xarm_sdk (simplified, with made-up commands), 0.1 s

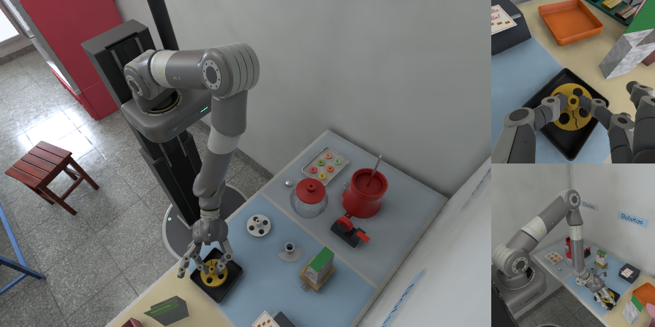R 492 -217 76, 44 -51 -74, -71 -71 7, 15, tips 0 -21 175, 30 95 176, 0 17 178, -30 94 176. Base. Camera 844 -280 1012, -49 37 -79, 70 71 -10
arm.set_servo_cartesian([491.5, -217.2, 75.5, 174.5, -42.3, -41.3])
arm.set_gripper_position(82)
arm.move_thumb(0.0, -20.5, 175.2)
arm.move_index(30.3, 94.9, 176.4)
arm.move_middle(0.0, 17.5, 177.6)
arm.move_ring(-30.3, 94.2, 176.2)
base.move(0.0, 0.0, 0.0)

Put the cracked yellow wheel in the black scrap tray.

arm.set_servo_cartesian([490.5, -216.3, 57.4, 174.6, -42.3, -41.3])
arm.set_gripper_position(2)
arm.move_thumb(0.0, -7.3, 170.3)
arm.move_index(30.3, 94.5, 176.6)
arm.move_middle(0.0, -3.5, 168.6)
arm.move_ring(-30.3, 94.3, 176.2)
